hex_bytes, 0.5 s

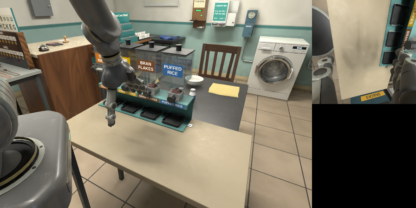R -111 316 576, 12 97 23, 47 -26 84, 152, tips 0 -93 175, 30 91 178, 0 91 178, -30 91 178. Base. Camera 512, 0 48 88, 100 0 0

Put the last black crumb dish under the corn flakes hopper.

done
